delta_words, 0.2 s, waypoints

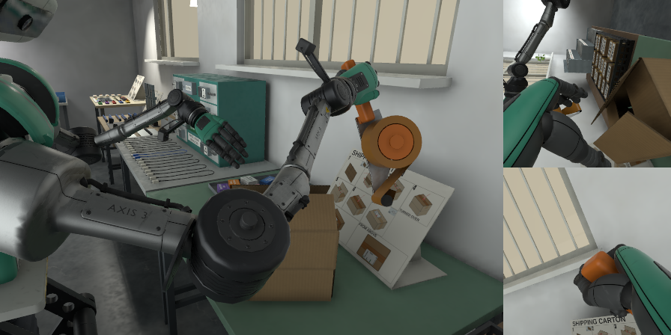R 216 57 787, 3 24 97, 88 -47 9, 0, tips 35 68 102, 20 37 78, 6 33 77, -8 26 75, -19 29 75. L -42 251 826, 71 70 1, -17 15 97, 96, tips 15 9 124, 21 -102 125, 4 -102 125, -13 -103 121, -28 -102 104. Base. Camera 574, 0 31 95, 100 -1 0

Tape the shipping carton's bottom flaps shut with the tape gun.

R right 7 up 11 away 34 tipaway 8 cw 2 tipleft 3t496520481i500497493m500500492r500501495l503499493 L right 8 down 4 near 17 tipaway 5 cw 8 tipright 2 close 1t500500501i499500500m500500500r500500500l500500500 B500500500
